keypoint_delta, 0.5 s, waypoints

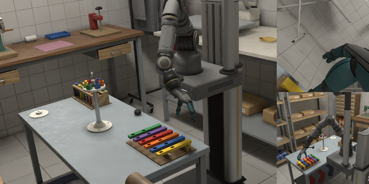R 125 624 1347, -2 100 -7, 55 -5 -83, 81, tips 13 -9 104, 18 88 105, 3 88 105. Base. Camera 775, -3 35 94, 100 9 0

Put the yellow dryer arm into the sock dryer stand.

R498536500521498468477502534t500524501i500477501m500477500 B500500500
